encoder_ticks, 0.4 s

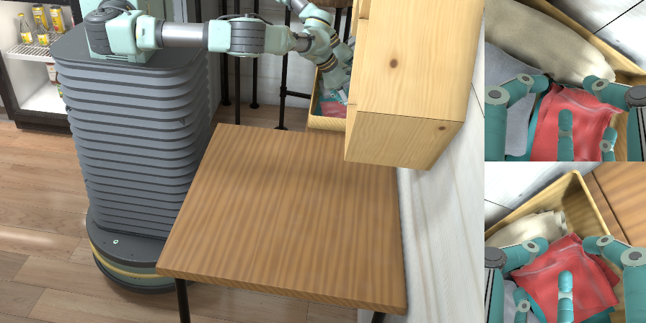R joints 94 3 -115 67 -129 58 34, 710 24 82, 60 9 -80, -68 -48 -56, 44, tips 0 -30 147, 26 15 147, -26 15 147. L joints 86 28 -98 81 -141 65 18, 711 138 83, 60 -9 -80, 68 -47 56, 45, tips 0 31 147, 26 -15 147, -26 -15 147. Torso joints 268. Base. Camera 626 -1296 846, -16 77 -62, 98 20 0
3121,2084,734,2806,581,2713,2434,44,0,-30,147,26,15,147,-26,15,147,3025,2363,937,2964,441,2789,2252,45,0,31,147,26,-15,147,-26,-15,147,268,0,0,2048

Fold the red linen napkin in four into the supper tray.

3159,2116,733,2930,566,2762,2490,47,0,-31,147,27,16,147,-27,16,147,3052,2410,927,3078,435,2851,2279,47,0,32,147,27,-16,147,-27,-16,147,268,0,0,2048
